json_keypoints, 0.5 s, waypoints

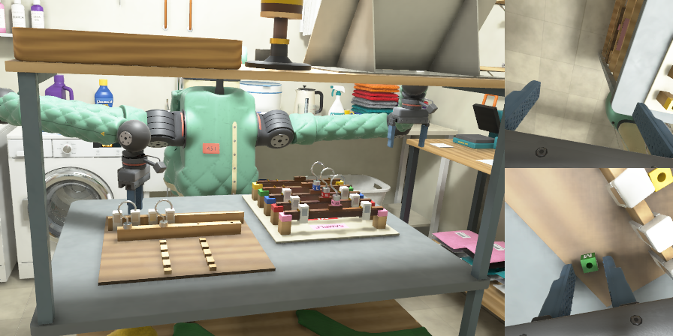R 587 -334 41, 0 0 -100, 91 -42 0, 34. L 516 565 208, 0 0 -100, 0 -100 0, 110. Base. Camera 1830 -345 500, -93 26 -26, 26 97 5
{"right": {"points": [587.2, -333.7, 160.8, 563.0, -322.4, 40.8, 611.9, -345.3, 40.9]}, "left": {"points": [516.0, 564.7, 328.0, 515.7, 499.7, 207.9, 515.7, 629.7, 208.0]}, "base": [0.0, 0.0, 0.000]}

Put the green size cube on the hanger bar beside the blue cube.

{"right": {"points": [587.4, -332.6, 142.9, 563.2, -321.3, 22.9, 612.1, -344.1, 23.0]}, "left": {"points": [515.9, 564.7, 328.0, 515.7, 499.7, 208.1, 515.6, 629.7, 208.0]}, "base": [0.0, 0.1, 0.000]}
